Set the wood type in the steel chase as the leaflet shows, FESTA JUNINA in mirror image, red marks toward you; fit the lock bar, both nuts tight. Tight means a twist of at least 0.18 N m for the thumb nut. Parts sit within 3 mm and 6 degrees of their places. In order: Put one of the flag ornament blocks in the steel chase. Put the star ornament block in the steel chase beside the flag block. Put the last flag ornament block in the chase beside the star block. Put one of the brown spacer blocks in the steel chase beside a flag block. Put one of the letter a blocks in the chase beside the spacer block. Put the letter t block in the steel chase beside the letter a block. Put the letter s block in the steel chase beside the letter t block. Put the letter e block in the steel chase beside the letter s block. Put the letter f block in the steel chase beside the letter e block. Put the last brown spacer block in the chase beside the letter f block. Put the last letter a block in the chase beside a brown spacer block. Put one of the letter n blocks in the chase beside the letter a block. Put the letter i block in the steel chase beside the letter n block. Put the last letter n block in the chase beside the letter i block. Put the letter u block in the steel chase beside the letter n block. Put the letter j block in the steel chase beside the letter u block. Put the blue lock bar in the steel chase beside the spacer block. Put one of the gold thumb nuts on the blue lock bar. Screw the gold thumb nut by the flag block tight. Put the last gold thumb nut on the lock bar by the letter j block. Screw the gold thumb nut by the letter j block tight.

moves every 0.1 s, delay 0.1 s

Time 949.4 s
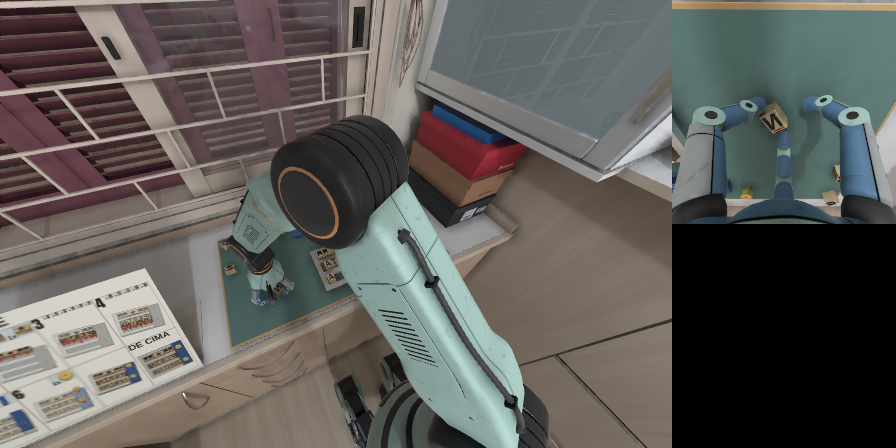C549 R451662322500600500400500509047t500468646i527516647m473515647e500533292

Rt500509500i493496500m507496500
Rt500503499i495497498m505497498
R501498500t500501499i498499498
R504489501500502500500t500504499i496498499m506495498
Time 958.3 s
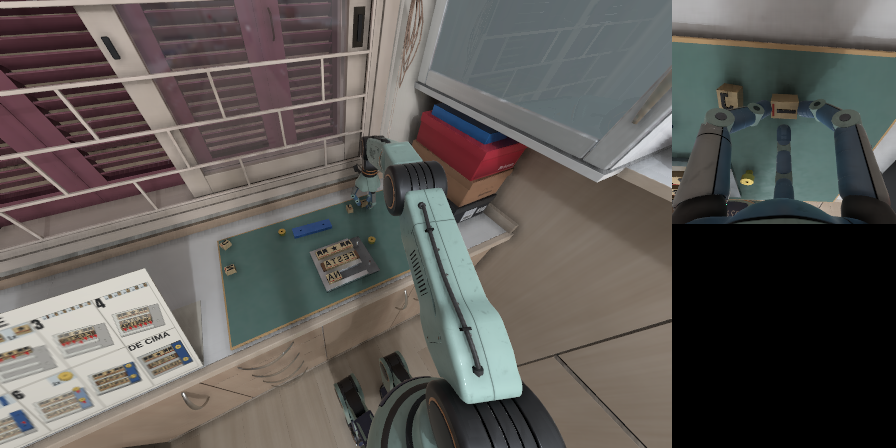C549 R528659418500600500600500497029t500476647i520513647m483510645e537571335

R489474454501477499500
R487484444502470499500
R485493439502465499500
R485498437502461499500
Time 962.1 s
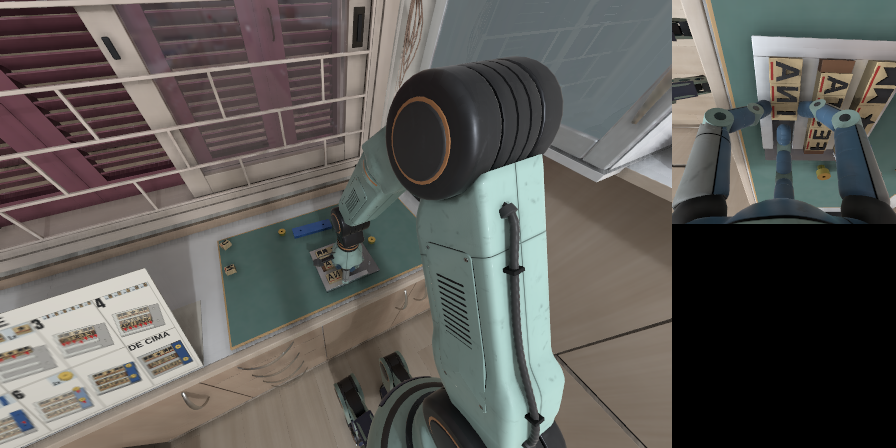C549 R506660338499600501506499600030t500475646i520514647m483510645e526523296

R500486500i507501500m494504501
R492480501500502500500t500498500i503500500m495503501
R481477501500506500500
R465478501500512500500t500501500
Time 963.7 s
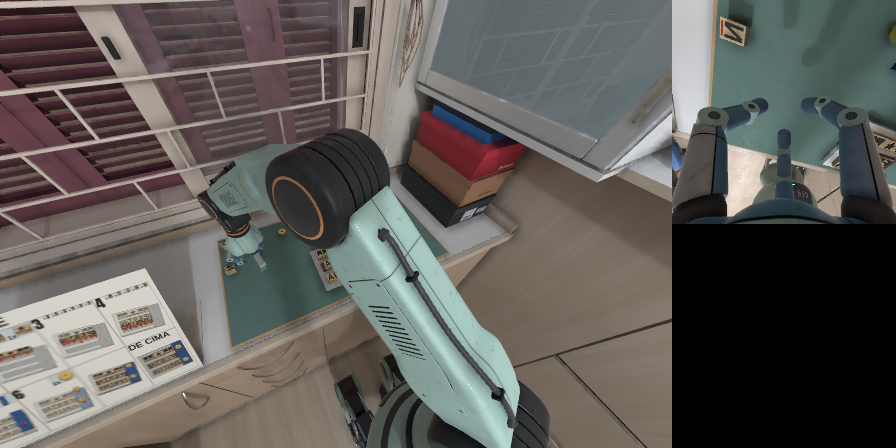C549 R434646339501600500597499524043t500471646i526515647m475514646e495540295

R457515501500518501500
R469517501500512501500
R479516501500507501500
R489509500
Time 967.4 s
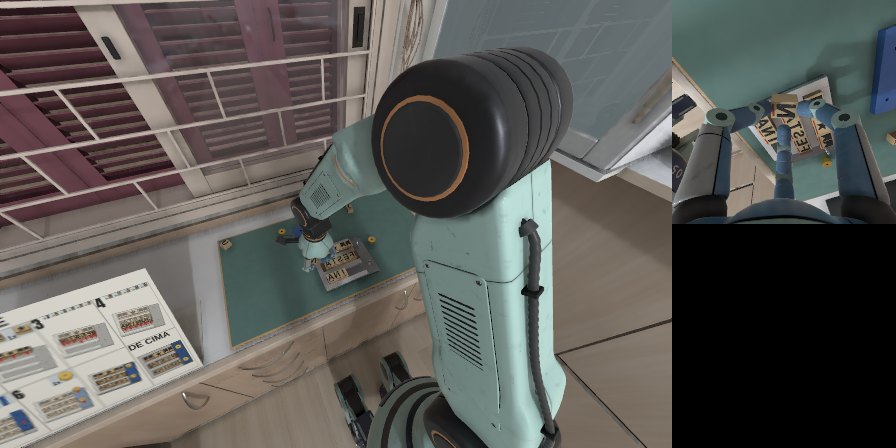C549 R484648341496599510546493588029t500476647i520513647m483510645e522520289

R555505501502479498500
R550510501502483499500t500504498i497494498
R538515501502489499500
R524518500501494499500
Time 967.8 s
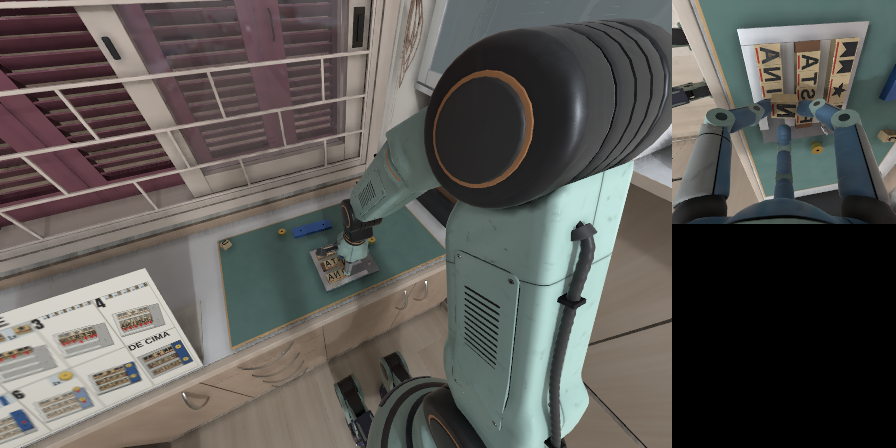C549 R510651341493599512514489598029t500476647i520513647m483510645e531517287

R511516500
hold
hold
R500500500500500499500
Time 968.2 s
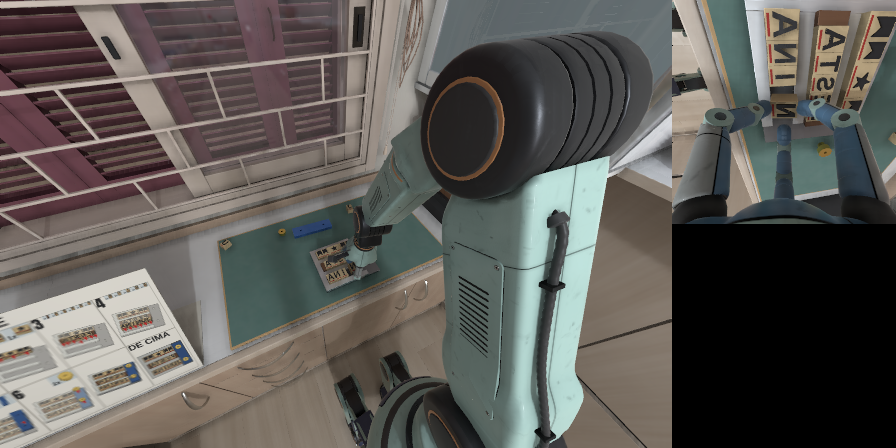C549 R515656341494599513511488599029t500476647i521513647m483510645e532519291

hold
hold
hold
R497502499501500500500
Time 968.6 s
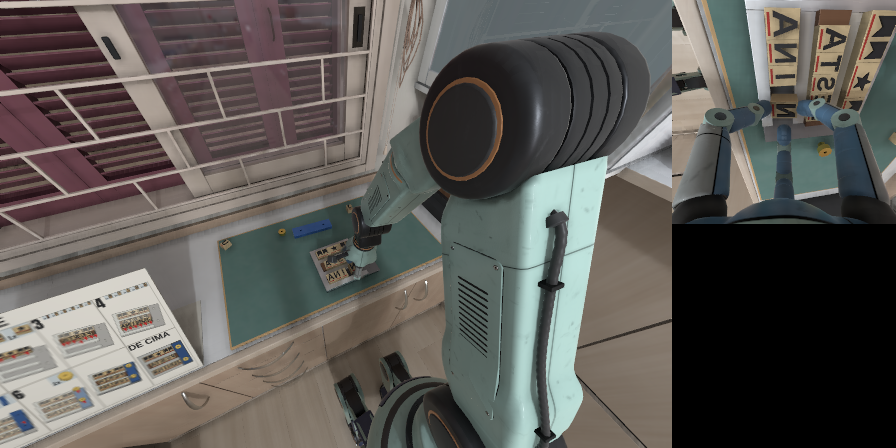C549 R515656341494599512510488599029t500476647i521513647m483510645e532519291

R495504498
R496505497501500499500
R498504498
R500503499499500500500
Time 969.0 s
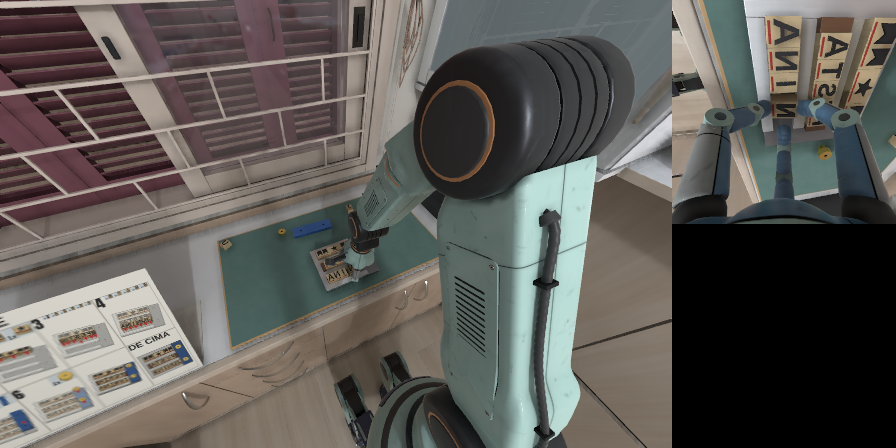C549 R513658341495599514510487599029t500476647i521512647m483510645e531519292

R500503500497500499500
R499503502494500497500
R498504503491500496500
R498503503492500497500
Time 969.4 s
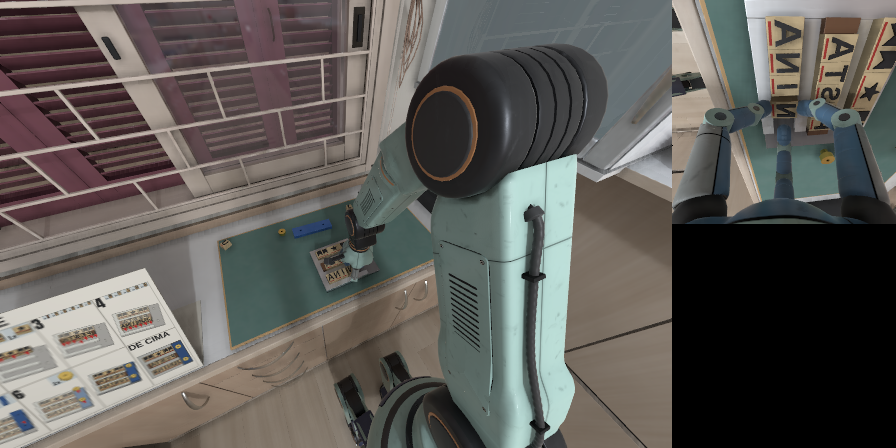C549 R513659341498600508510493599029t500476646i521513647m483510645e530521294

R497503501495500498500
R496501499
R496501499
hold
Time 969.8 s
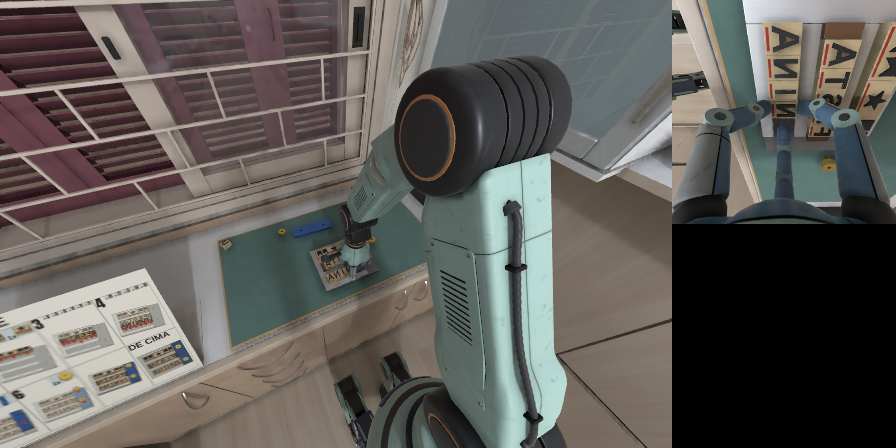C549 R512660341501600501510499600029t500476647i521512647m483510645e528523297

R499500500
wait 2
R498500499t500502499i499497499
R497500499t500499500i500499500
R498500499t500498500i502501500m498501500
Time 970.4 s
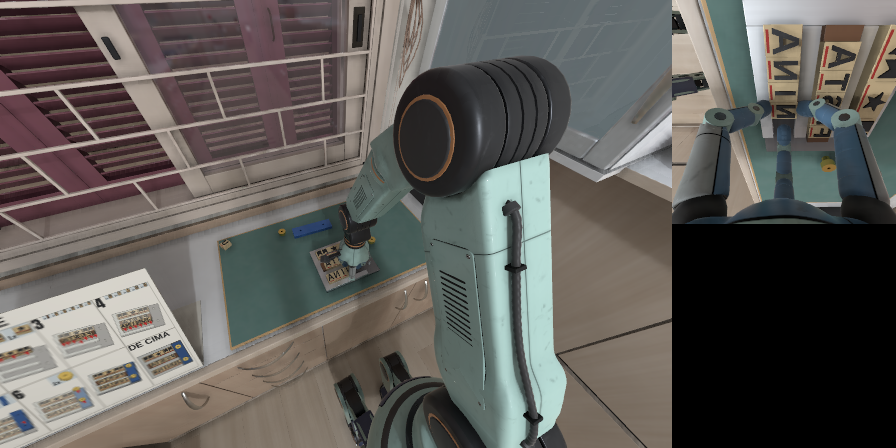C549 R512660341501600501510499600029t500476646i520513647m483510645e528523297

R501499500t500496500i504502500m496502500
R502493500t500496500i505502500m495503500
R499486500
R490480502t500499500m496502501
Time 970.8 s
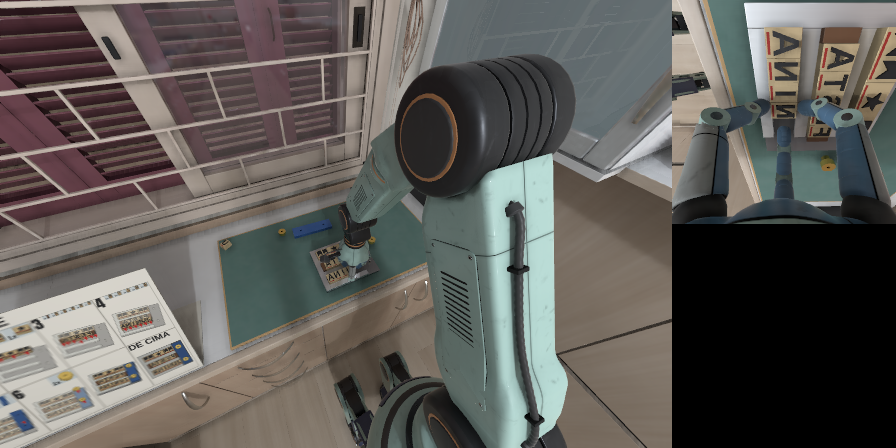C549 R512659340501600501510499600036t500472647i523514647m480512645e528522296

R480477505500500501500m497502501
R464477509501499503500m497502501
R451482511502499505500
R444490513503499506500m498501501
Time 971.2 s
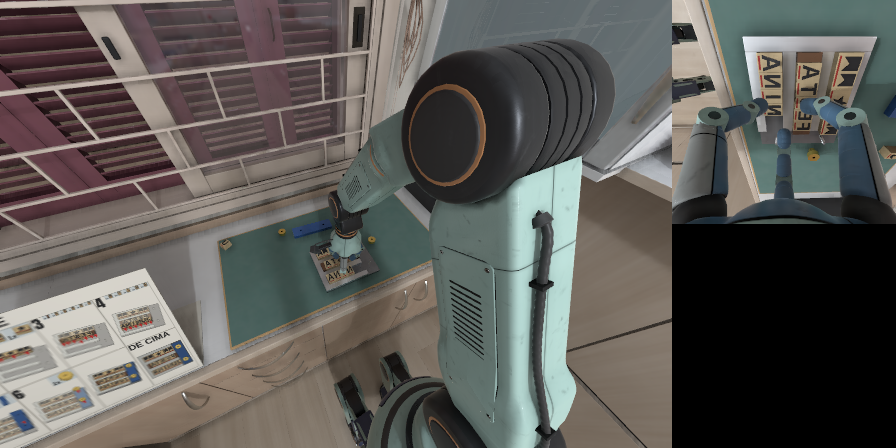C549 R502649343499600502509498600041t500471647i525515647m476514646e528520291

R441496515504499507500
R440499515505499507500
R440501514505499508500
R439501515505498509500
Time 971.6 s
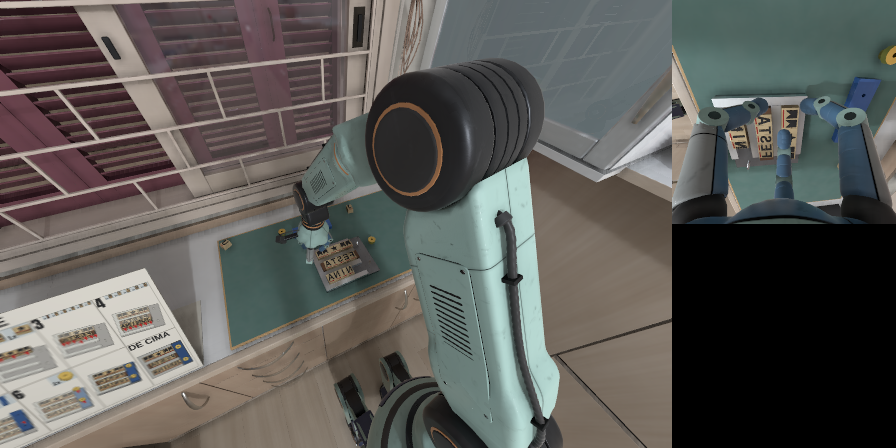C549 R477646349490599508508493599043t500471647i525515647m475515647e520523293

R439500515505498509500
R439500515505499509500
R440501515505499509500
R439501515506498509500
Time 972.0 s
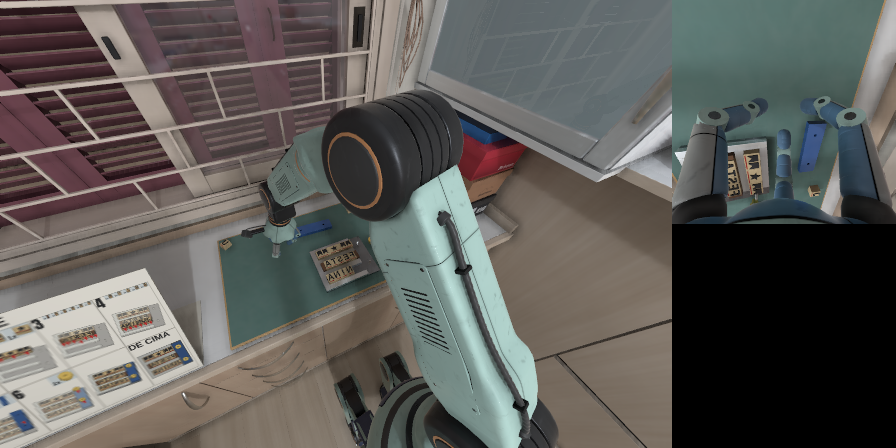C549 R450646355478597514507487599043t500471647i525515647m474515647e510530297

R439501515506498509500
R439501515505499508500
R441503515505499507500
R447508513504499506500
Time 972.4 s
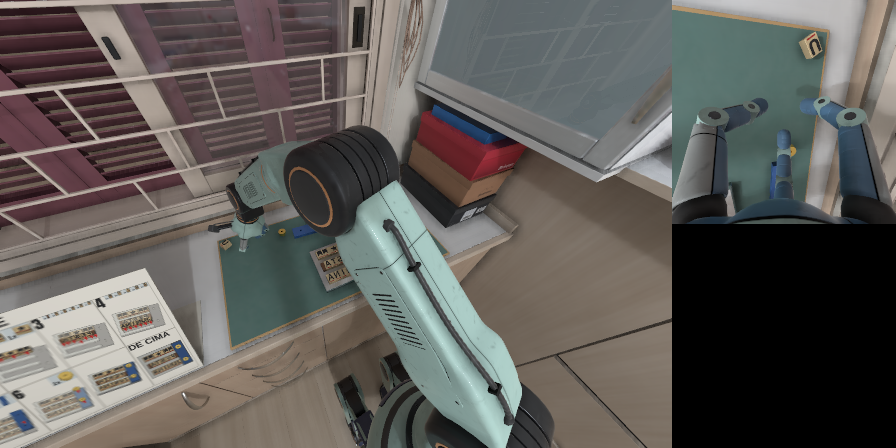C549 R423646361467592520507481598043t500471647i525515647m474515647e499541300

R453513512503499505500
R465516509503500504500
R476516506502500503500
R488509504
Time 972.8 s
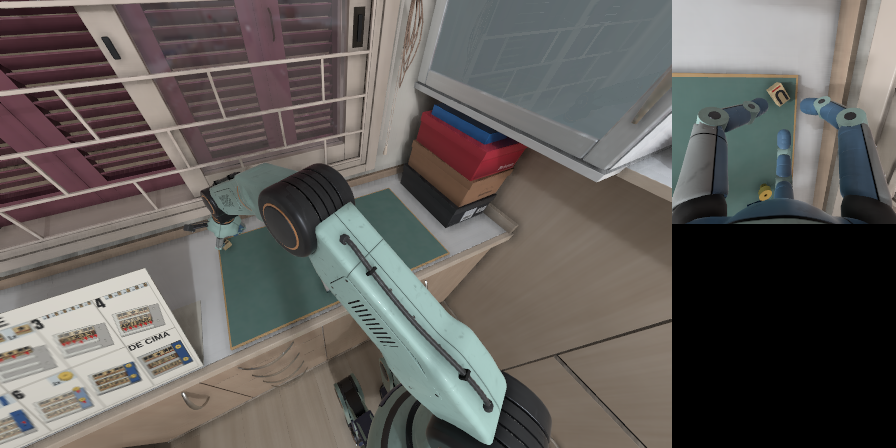C549 R403651366461589523507478597043t500471647i525515647m474515647e488556303

R497503502
hold
hold
R494509503t500498500i502501500m498501500
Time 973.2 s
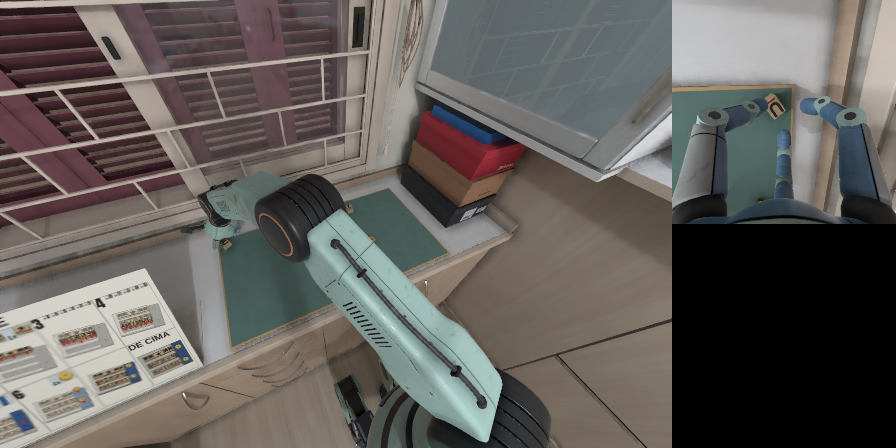C549 R399653367460588524508477597043t500471647i525515647m474515647e486559304

R489516506500501500500
R491517504
R496513502i501500500
R499508501
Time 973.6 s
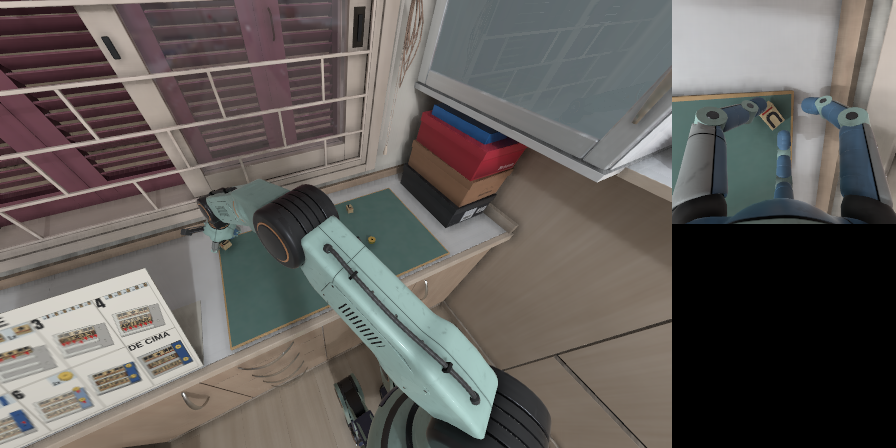C549 R397658368460589524508477597046t500469647i527516647m473516647e484565305

R499504500
hold
R500500500
hold
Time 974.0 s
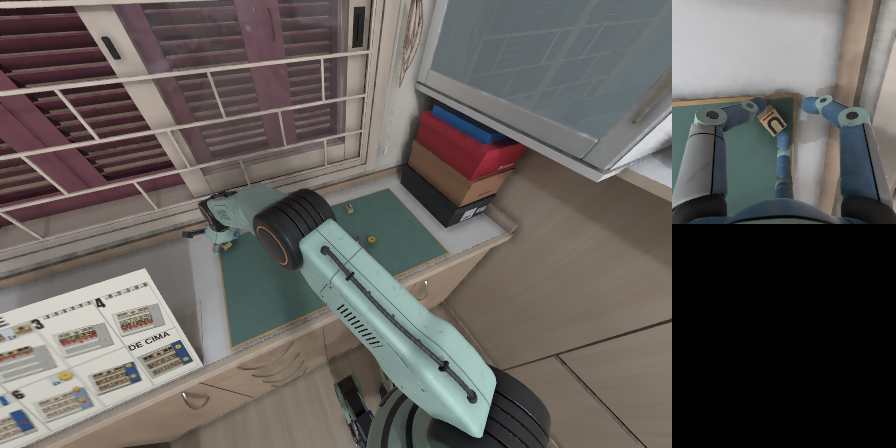C549 R396661369460588524509477597047t500469647i527516647m473516647e483567305

hold
Rt500506500i494497500m505497500
Rt500502499i498499499m502499499
Rt500504499i495497498m505497498
Rt500505500i495497500m504497500
Rt500503501i497498501m503498501
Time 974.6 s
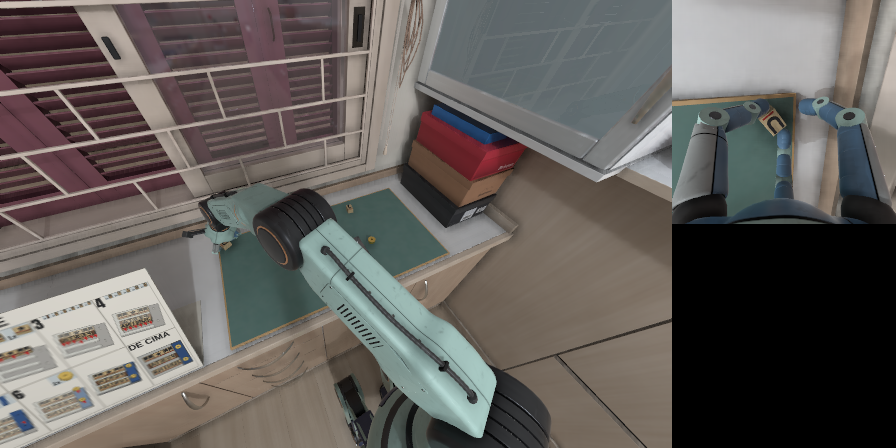C549 R396661369460588524509477597039t500472646i524514646m476514646e483567305

Rt500503501i498498501m502499501
Rt500501500i499499500m501500500
Rt500504498i496498498m504497498
R501499500
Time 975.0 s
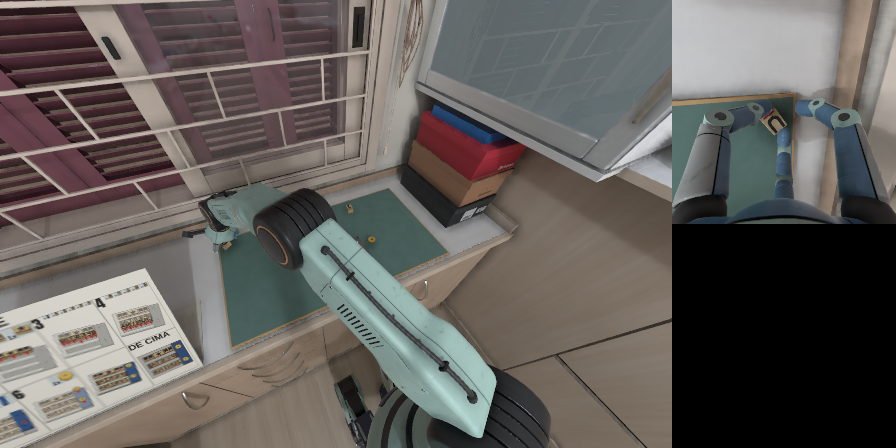C549 R396660369460588524509477597033t500475647i521512647m478513647e483567305

R505489499t500504499i496498499m505496498
R511478497500499500500
R525472494501496500500
R540473491501493499500m503496499
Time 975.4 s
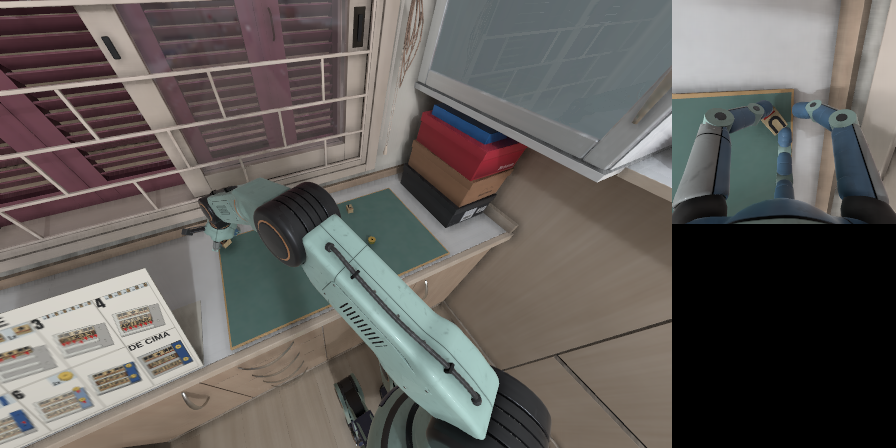C549 R398656368460588524508477597029t500476647i517510645m479513646e485562304

R552481489501490498500
R558491487501487498500
R561497487501485498500
R562500487501484498500
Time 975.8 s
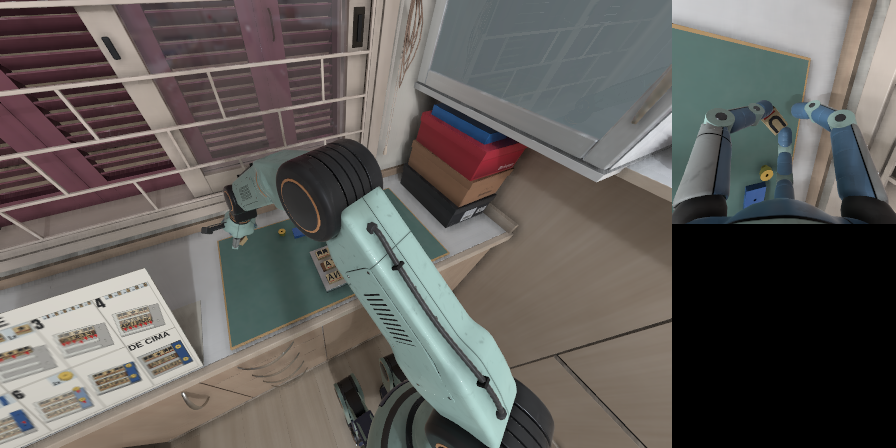C549 R419647363458588521494474596028t500476647i516509645m479514647e499543302

R561501487501483499500
R562501486501482499500m503495499
R562501486502482499500
R560501487502482499500
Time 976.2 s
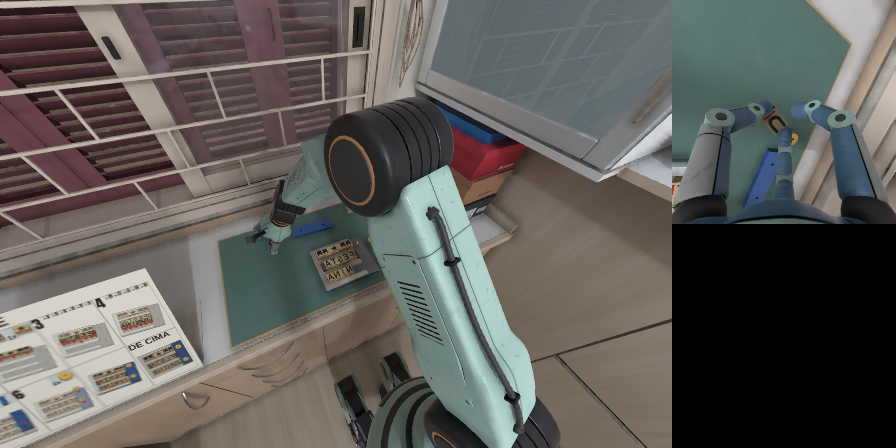C549 R446647357455588512470472591028t500476647i516509645m479514647e513531300

R561501487502482499500
R562501487502482500500
R563501486502482500500
R561501486502484500500
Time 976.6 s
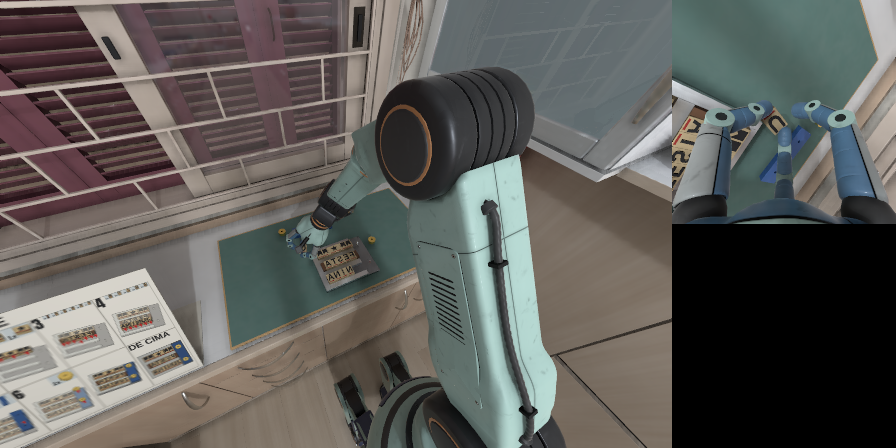C549 R473647351453588503447468578028t500476647i516509645m479513647e526525298

R560501487501485500500
R561502487501486500500
R555506488501489500500
R548509489501492500500
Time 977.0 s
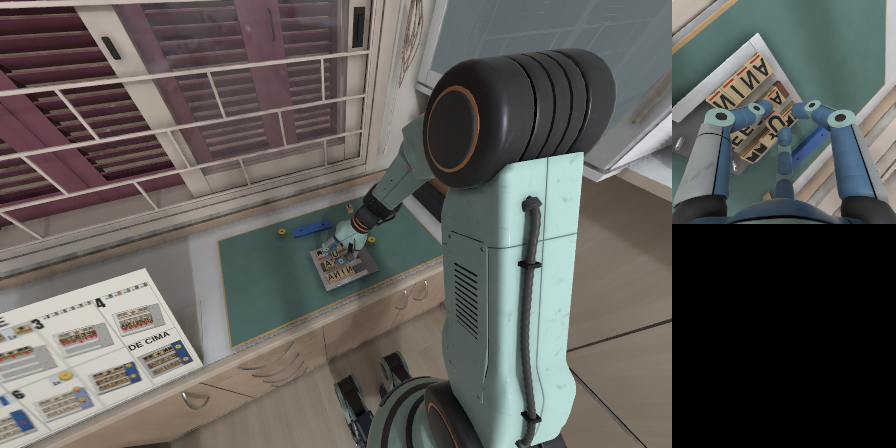C549 R500647345452587495431465564028t500476647i516509645m479513647e536522298

R533515493500495499500
R519518496500497499500m503494498
R509513498
hold
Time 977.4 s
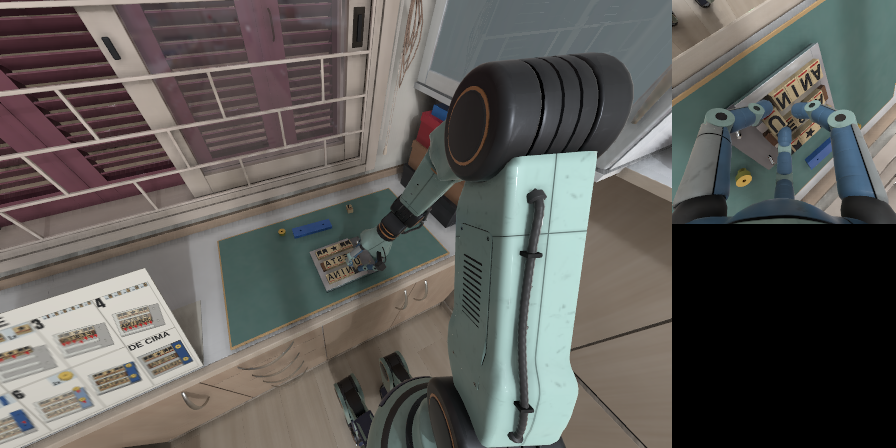C549 R515653342452587492426464557028t500476647i516509645m479513647e541524301

hold
hold
R497503499
R495506498501501500500
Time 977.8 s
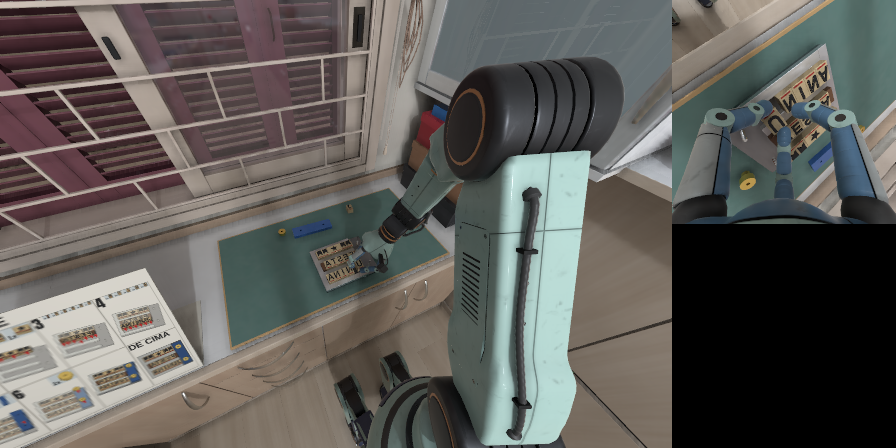C549 R516654341452587492426465557029t500476647i516509645m479512647e542524302

R496505498
R498503498
R500503499
R500503500498500499500
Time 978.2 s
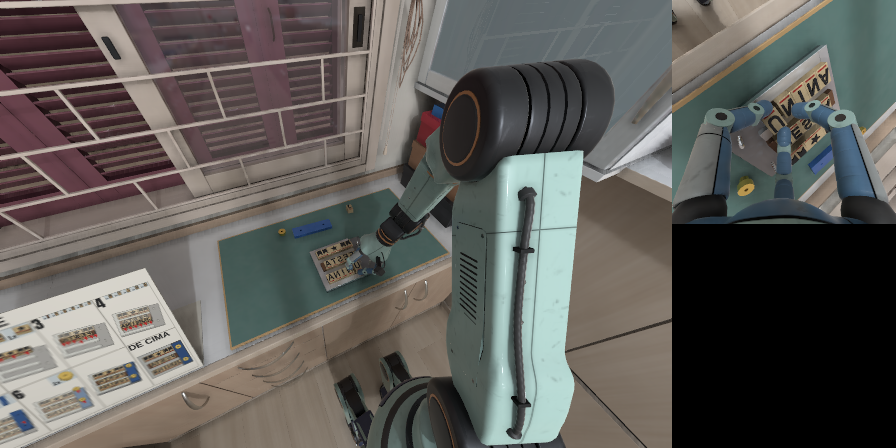C549 R514656341452587493426464557029t500476647i516509645m479512647e541525303

R499504502494500497500
R497504504491500496500
R497503503492500497500
R497502501495500498500
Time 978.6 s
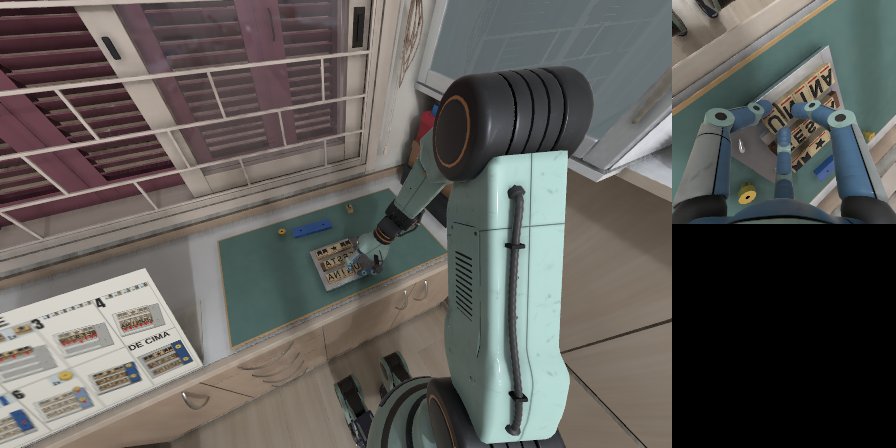C549 R514658341455588486425472560029t500476647i516509645m479512647e540527306

R497502500
R496502499
hold
hold
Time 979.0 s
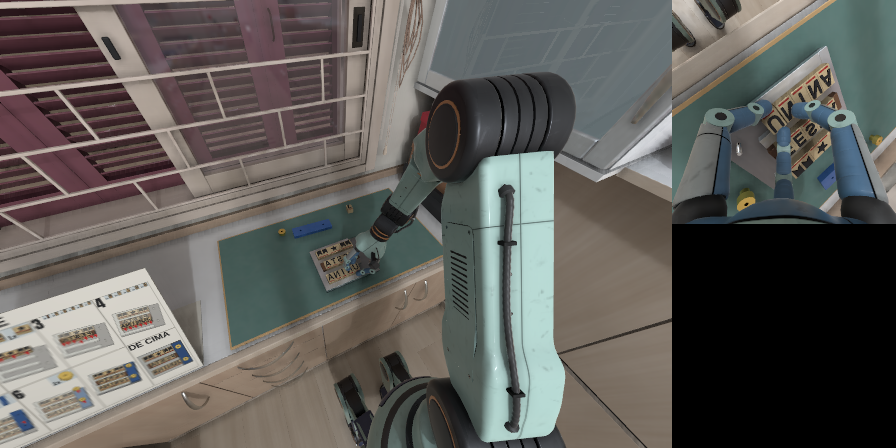C549 R512658341457589482425476561028t500476647i516509645m479512647e539528307

hold
R498501499t500502499m501498499
R497501499t500501500m499500500
R498501499t500498500i502501500m498501500
R500500499t500496500i504502500m497503500
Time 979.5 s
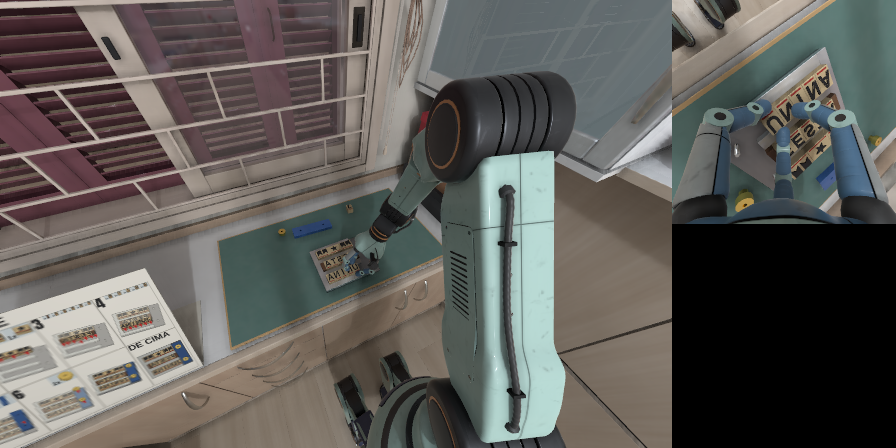C549 R512658341457589483425476561029t500475647i516509645m478511646e539528306

R501494500t500495499i508504500m495504500
R501487502t500495499i507504501m495504500
R500481510499502498500t500499500i506503501m498502500
R499479522499506494500i503502501
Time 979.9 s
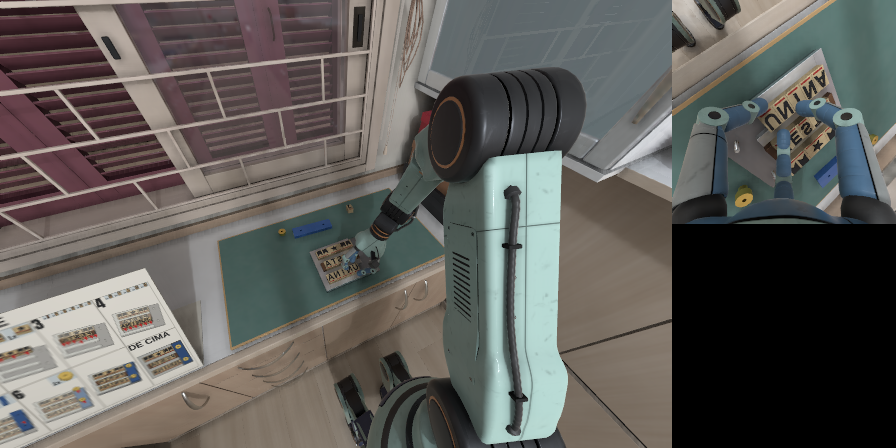C549 R512655341457589482425476561041t500470646i522512645m474514646e539526305

R499481538499512487500m501500500
R498484551498519481500
R497491559500527477500i501501500
R497497562503532474500
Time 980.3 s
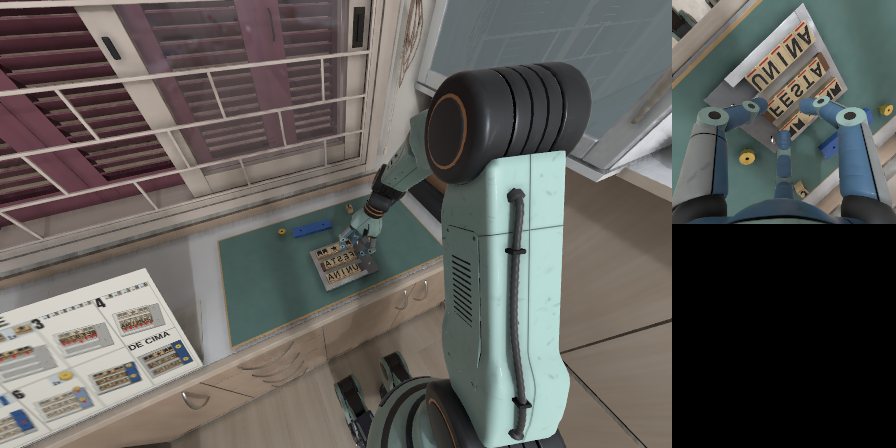C549 R512647356471595487433490574043t500470647i525514646m474515646e536526304

R497499560506533474500
R497500560509533474500
R496502561512533475500
R496504561514532477500
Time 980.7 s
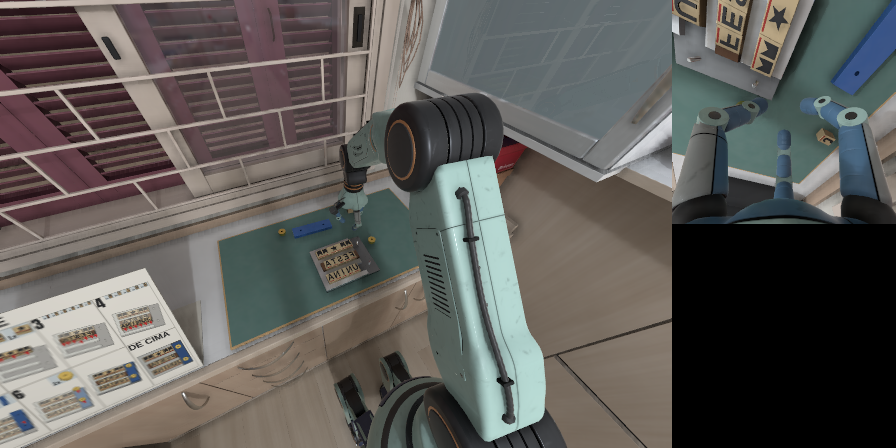C549 R512646380501600498469502595043t500470647i526515646m474515646e528537313

R498509554514526482500
R499514546513519486500
R499517535509512491500
R499517524506507495500
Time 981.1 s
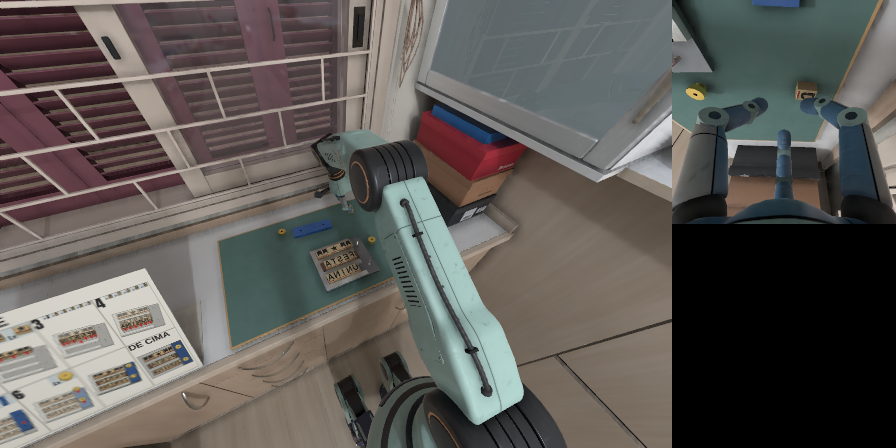C549 R511649407535593510513485598043t500470647i526515646m474515646e518559325

R500510512
R500504503501500499500
R500501500
hold
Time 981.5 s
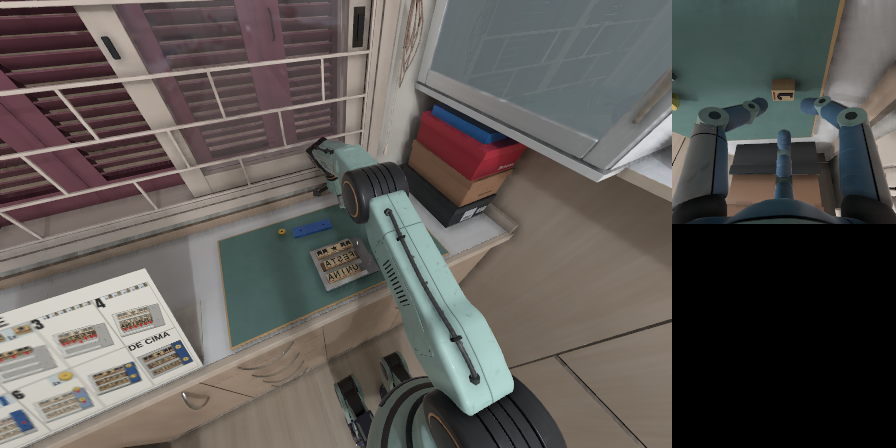C549 R511653414540591512518479596043t500470647i526515646m474515646e516570329

R501502500t500498499i502501500m498501500
R506509501
R510515503t500498500
R507516503
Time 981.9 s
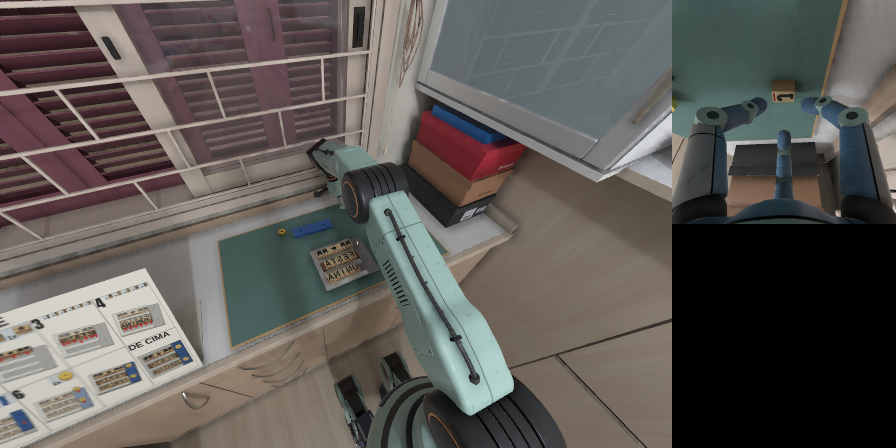C549 R512655414540591512518479596046t500469646i527516646m473516646e516570330

R503514501
R501509500
R500504500
hold
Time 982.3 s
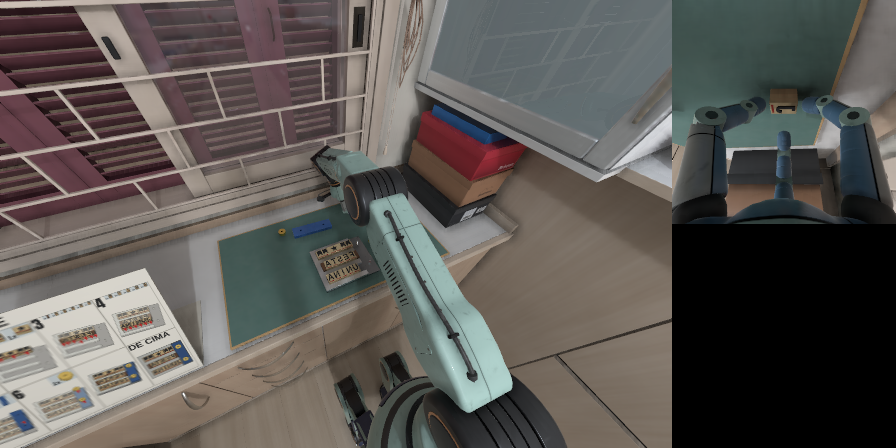C549 R514661415540591512518479596048t500468647i527516646m472516646e517573331

hold
hold
Rt500512500i490494500m510494500
hold
Rt500503500i498499500m502499500
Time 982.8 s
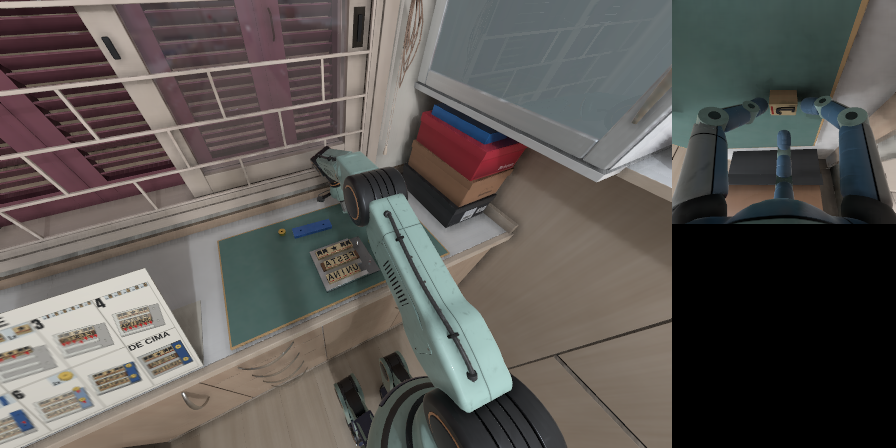C549 R514661415540591512518479596038t500474647i524514647m476514647e517573331

Rt500502498i496497498m503498498
R501494497
R501484493t500506499i495496499m505497499
R502475482501499500500i496496499
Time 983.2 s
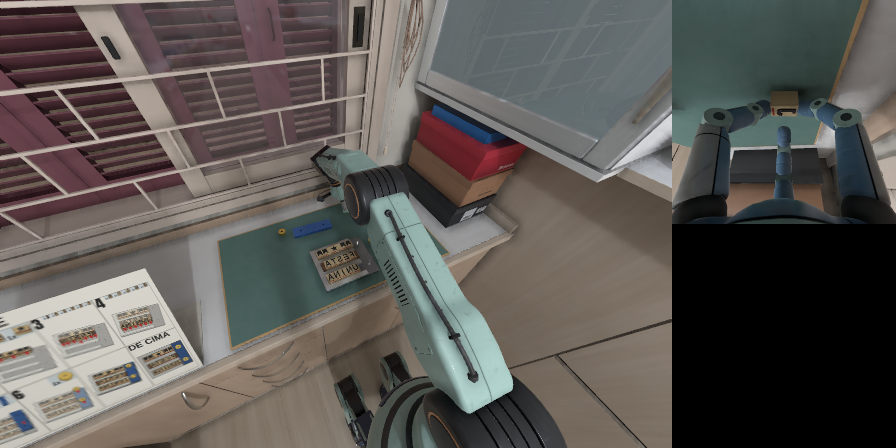C549 R514660414540591512518479596032t500476646i521513646m480511645e517572330

R504472465502499501500
R507476450502498501500i496495498
R509486440503497501500
R508495437503497501500
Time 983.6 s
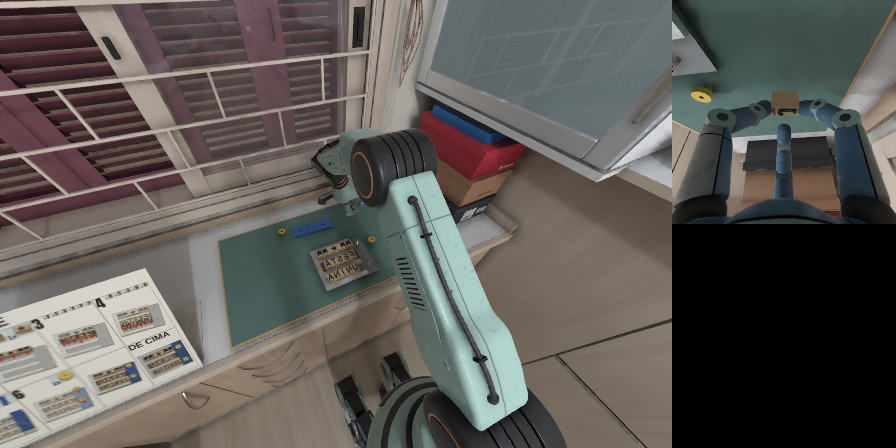C549 R517649397539591517515476596028t500477647i521514647m484509645e519549320

R508499436503497501500
R508501436503497502500
R508501434503497502500
R508503438502497501500
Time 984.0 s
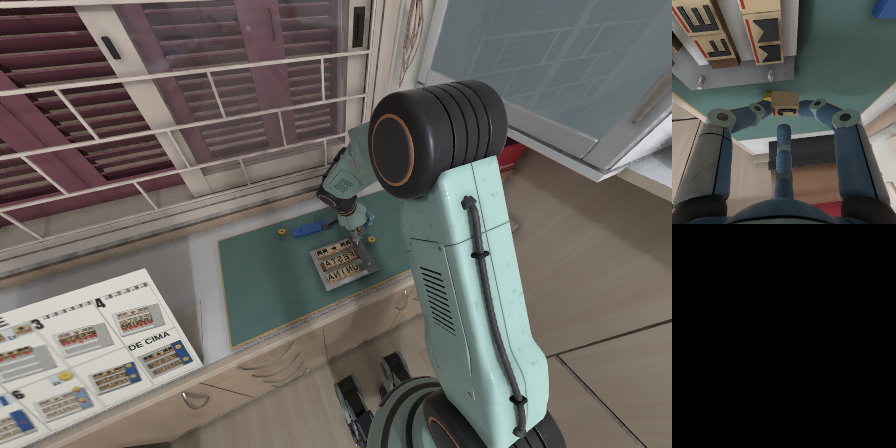C549 R520648373536590524511471595028t500477647i521514647m484509645e523529303

R507507444502498501500
R506511457501499500500
R504515470
R502514484499500500500
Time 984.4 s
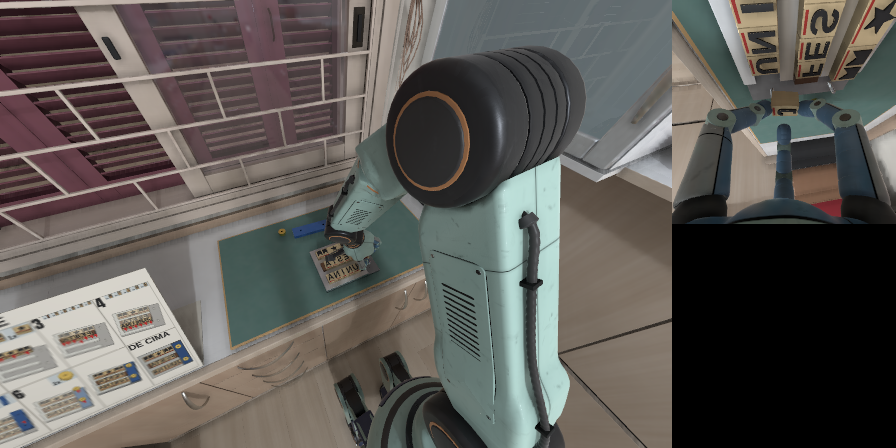C549 R523652348534590529508467594028t500477647i521514647m484509645e525521292

R501507494
hold
hold
hold
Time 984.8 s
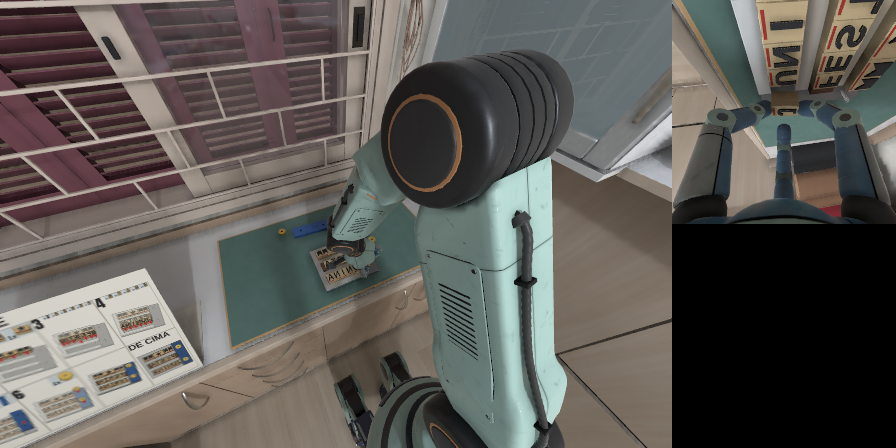C549 R524654345534590528508467594028t500477647i521514647m484509645e524521292

R499504500499499501500
R497508500498499502500
R498507499498499502500i497494498
R499504498
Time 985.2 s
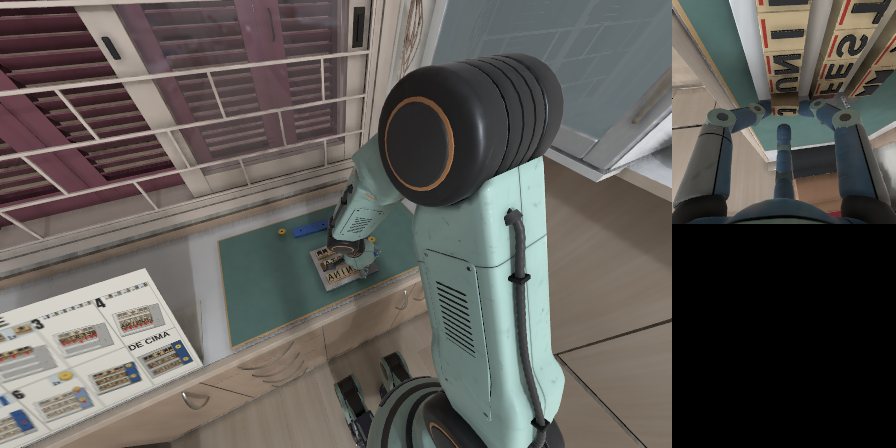C549 R523656345532591527507469595028t500477647i521514647m484509645e524522293

R500503498499500500500
R499503500498500499500
R499503503494500497500
R498504503491500496500
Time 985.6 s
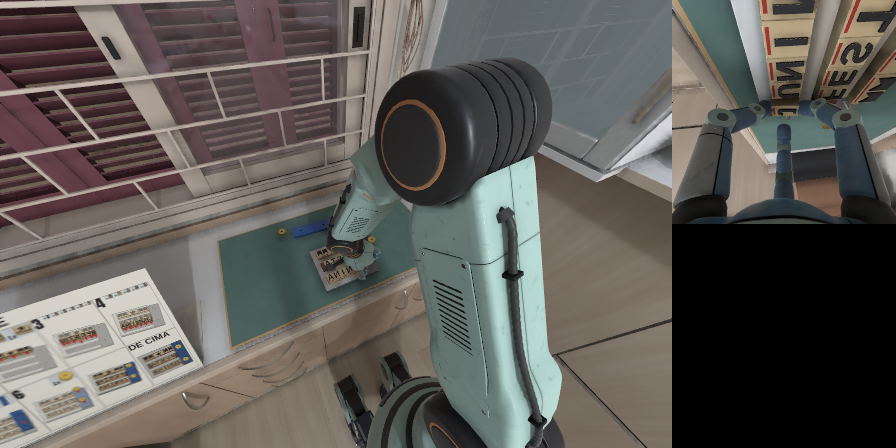C549 R523658344532591525507472596028t500477647i521513647m484509645e523523294

R497503502492500497500
R497502501495500498500
R497502499
R496502499
